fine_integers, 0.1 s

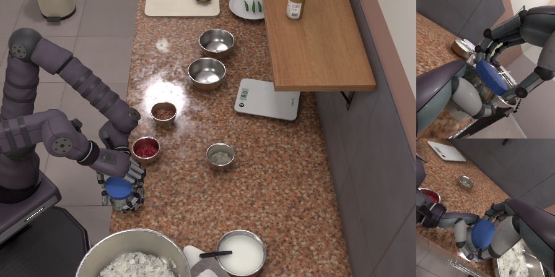R 491 290 165, 1 1 -100, 66 75 1, 67, tips 7 2 140, 24 81 140, 7 86 140, -12 85 136, -27 84 121. L 511 248 110, 41 -90 -17, -91 -42 0, 33, tips 16 -14 138, 21 -69 138, 4 -56 139, -12 -66 134, -28 -81 120. Camera 1201 -95 1302, -44 45 -78, 72 70 1
49056,28966,16477,11036,29406,243,6692,684,156,13977,2388,8054,14011,661,8642,14013,-1152,8539,13558,-2711,8409,12104,51058,24839,11001,16655,-10704,14132,3326,1624,-1447,13837,2064,-6941,13815,388,-5606,13947,-1226,-6627,13373,-2757,-8085,11993

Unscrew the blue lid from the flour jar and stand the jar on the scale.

49306,28662,16484,8308,30321,-81,5206,984,3556,13577,2188,6954,13811,584,7445,13809,-1245,7860,13465,-2713,8392,12105,50742,24915,11096,16194,-11279,13829,1995,1124,-3547,13637,2064,-6341,13815,488,-4706,13647,-1167,-6228,13264,-2761,-7675,12000
